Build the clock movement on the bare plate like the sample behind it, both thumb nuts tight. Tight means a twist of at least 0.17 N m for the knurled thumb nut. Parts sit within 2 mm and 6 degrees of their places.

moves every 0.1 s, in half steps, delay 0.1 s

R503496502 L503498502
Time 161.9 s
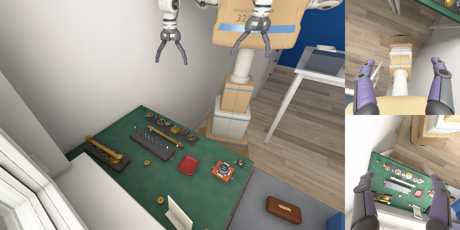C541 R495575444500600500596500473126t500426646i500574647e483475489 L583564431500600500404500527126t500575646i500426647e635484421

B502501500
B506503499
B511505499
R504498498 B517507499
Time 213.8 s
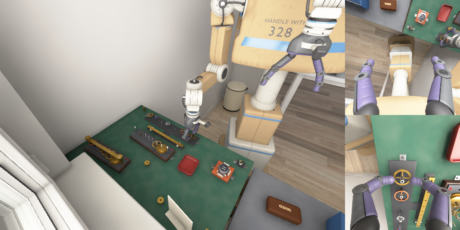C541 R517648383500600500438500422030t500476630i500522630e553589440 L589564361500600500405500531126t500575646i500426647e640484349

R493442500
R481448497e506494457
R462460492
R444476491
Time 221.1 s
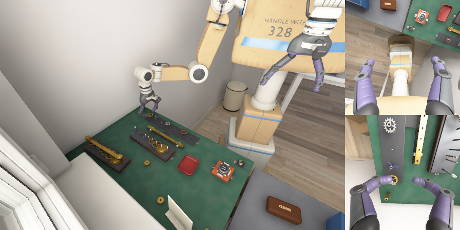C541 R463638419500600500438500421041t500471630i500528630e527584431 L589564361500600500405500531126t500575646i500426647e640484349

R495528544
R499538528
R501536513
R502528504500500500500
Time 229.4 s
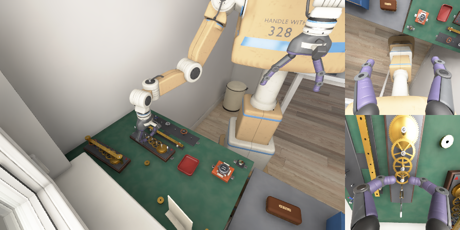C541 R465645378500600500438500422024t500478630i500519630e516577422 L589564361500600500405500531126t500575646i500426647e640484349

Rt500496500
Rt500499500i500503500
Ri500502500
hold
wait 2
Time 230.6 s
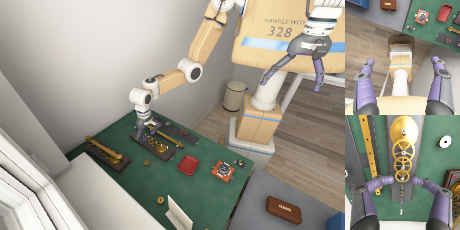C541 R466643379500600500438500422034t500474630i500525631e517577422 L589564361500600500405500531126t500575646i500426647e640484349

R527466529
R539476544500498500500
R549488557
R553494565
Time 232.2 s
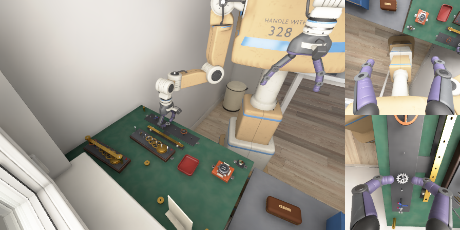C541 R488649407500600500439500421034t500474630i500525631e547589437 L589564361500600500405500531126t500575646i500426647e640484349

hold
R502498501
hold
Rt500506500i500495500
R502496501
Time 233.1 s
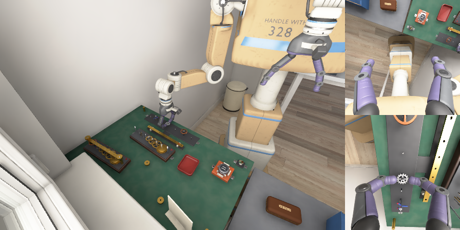C541 R488649407500600500439500421022t500480630i500519631e546589437 L589564361500600500405500531126t500575646i500426647e640484349

Rt500499499i500499499
Rt500500498i500498498
Rt500501499
Rt500503499i500496499
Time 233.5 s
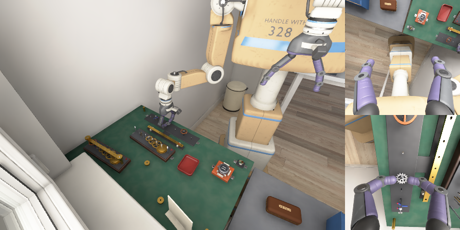C541 R487649407500600500439500421021t500480629i500517630e546589437 L589564361500600500405500531126t500575646i500426647e640484349

Rt500503500
hold
hold
R502490501t500503499i500496499
R502480501
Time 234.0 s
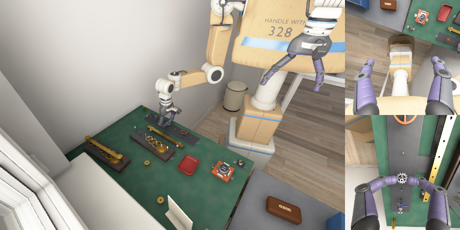C541 R487649407500600500439500421019t500481630i500516630e546589437 L589564361500600500405500531126t500575646i500426647e640484349

R498464496
R492446490
R481432481499500502500
R472424470498500503500
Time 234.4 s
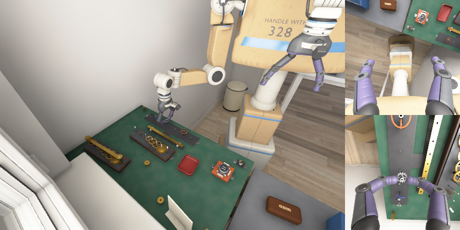C541 R486640405500600499439499421017t500482629i500515630e547588433 L589564361500600500405500531126t500575646i500426647e640484349

R462430464498500503500
R454440456498500503500t500503499i500496498
R451462454
R452484453501500498500t500502500i500497499
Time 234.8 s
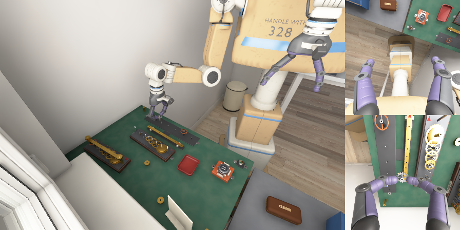C541 R477627396497600497439496421017t500482630i500515630e539585424 L589564361500600500405500531126t500575646i500426647e640484349

R454510454502500497500
R454528454504500498500
R460532462t500502499
R467528470i500496498
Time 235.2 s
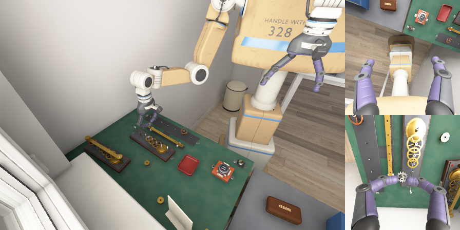C541 R467630387500600500438500421016t500482630i500515630e524581421 L589564361500600500405500531126t500575646i500426647e640484349

R479518477497502501500
R490510486t500503498i500495498
R496502495
Rt500502499i500496499
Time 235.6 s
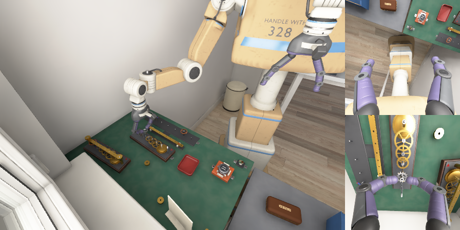C541 R461635381500600500438500422016t500482630i500515630e516577421 L589564361500600500405500531126t500575646i500426647e641484349

Ri500497499
hold
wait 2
R502498504
R502500504
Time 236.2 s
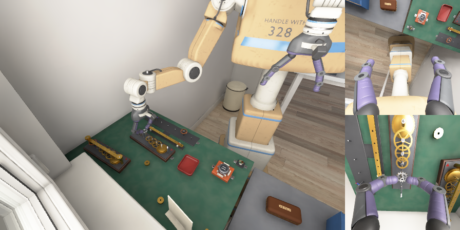C541 R461635381500600500438500422016t500482630i500515631e516577421 L589564361500600500405500531126t500575646i500426647e640484349

R502500501
R502500501
R503502502
R503502502
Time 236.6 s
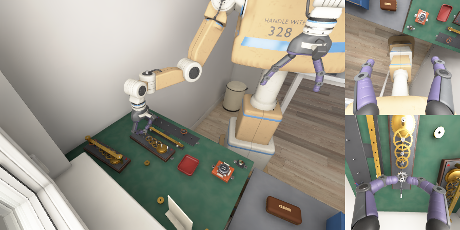C541 R461636382500600500438500422016t500482630i500515631e516577421 L589564361500600500405500531126t500575646i500426647e640484349

R503502502
R503504502
R503506502
R503506502
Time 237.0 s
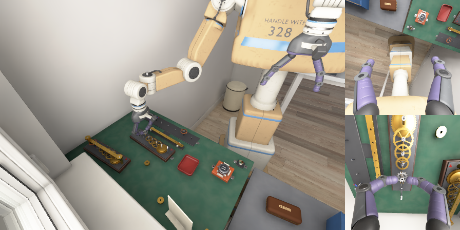C541 R461637382500600500438500422016t500482630i500515631e516577421 L589564361500600500405500531126t500575646i500426647e640484349

R503506502
R503506502
R503508502
R503508502
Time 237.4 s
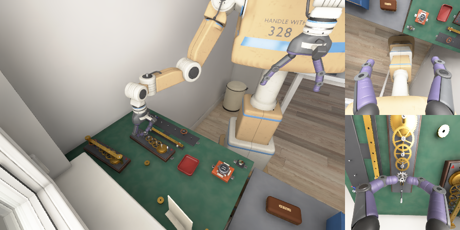C541 R461640382500600500438500422016t500482630i500515631e515577422 L589564361500600500405500531126t500575646i500426647e641484349

R503506502
R503506502
R503506502
R503506502
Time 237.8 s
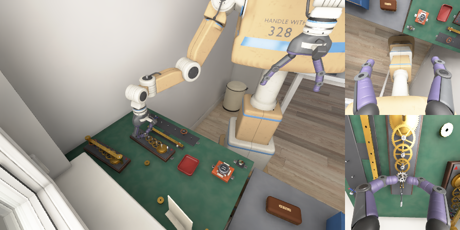C541 R461642382500600500438500422016t500482630i500515631e515577422 L589564361500600500405500531126t500575646i500426647e641484349

R503506502
R503506502
R503506502
hold
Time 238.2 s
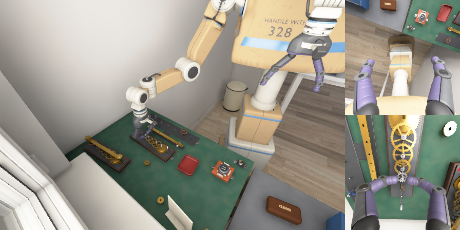C541 R461644382500600500438500422016t500482630i500515631e514576423 L589564361500600500405500531126t500575646i500426647e641484349

R503494502
hold
hold
hold
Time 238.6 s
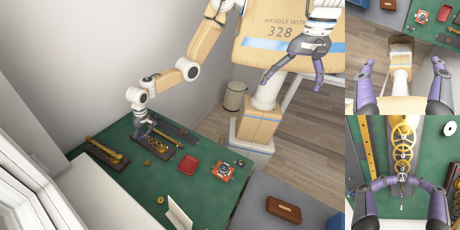C541 R461644382500600500438500422016t500482630i500515631e514576423 L589564361500600500405500531126t500575646i500426647e640484349

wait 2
R503496499t500501499i500498499
Rt500500499i500499500
Rt500498500i500502500
Rt500495500i500505500
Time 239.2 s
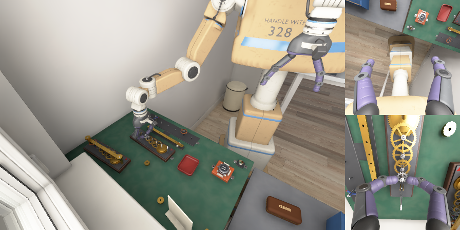C541 R461644382500600500438500422016t500482630i500515631e514576423 L589564361500600500405500531126t500575646i500426647e640484349

Rt500495501i500505500
Rt500498500i500505500
hold
Ri500501500
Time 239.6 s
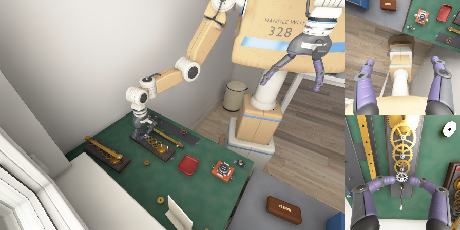C541 R461644382500600500438500422026t500477630i500520631e514576423 L589564361500600500405500531126t500575646i500426647e641484349

hold
R503494502
R503492502
R503486502
R506476506500494500500
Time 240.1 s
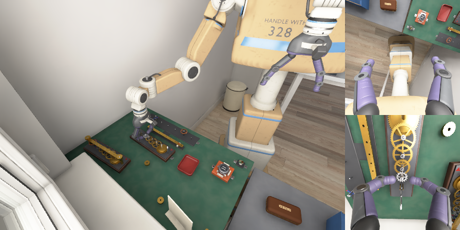C541 R461644382500600500438500422027t500478630i500521631e514576423 L589564361500600500405500531126t500575646i500426647e640484349

R507462514500486500500
R511462531500470500500
R515470550500452500500
R521482568500438500500
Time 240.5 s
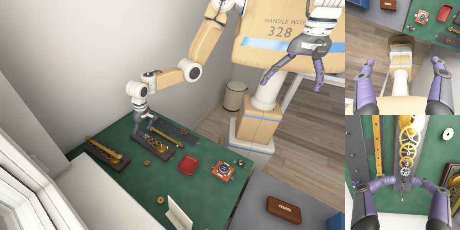C541 R462638385499600499448499415027t500478630i500521631e517578423 L589564361500600500405500531126t500575646i500426647e640484349

R524492584501430498500
R526496590501426498500
R526496590501426498500
R526500586503428499500
